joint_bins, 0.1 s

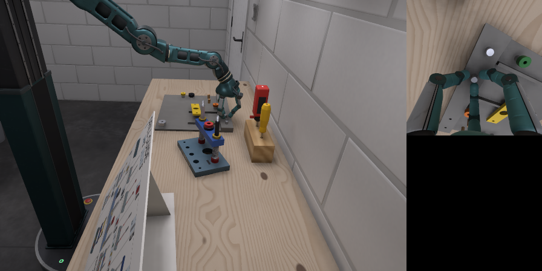R joints -6 43 38 -12 -42 -162, 662 46 37, 0 0 -100, -99 11 0, 22, tips 0 -19 152, 17 10 151, -17 10 151. Torso joints 791. Base. Camera 499 -1008 547, 6 86 -51, 100 -4 4

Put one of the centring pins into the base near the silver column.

128 128 128 128 128 128 32 128 128 128 129 129 129 127 129 129 128 128 128 128
